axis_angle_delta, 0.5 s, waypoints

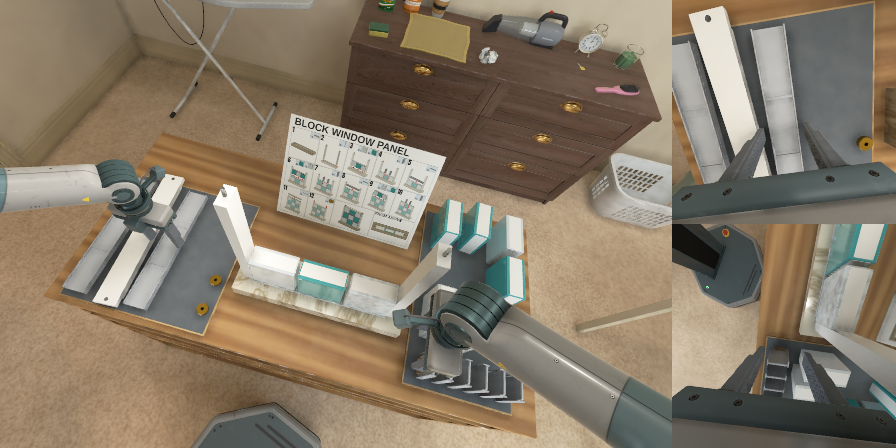R 556 -113 201, 2 -5 -100, 94 34 0, 69. L 443 564 56, 0 0 -100, 34 -94 0, 69. Base. Camera 339 33 878, 45 20 -87, 56 -82 10

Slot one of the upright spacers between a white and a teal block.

right position: 1.4 -6.1 -5.2; rotation: 0.95 0.32 -0.05 3.2
left position: 0.0 0.0 0.0
base: 0.0 0.0 0.0
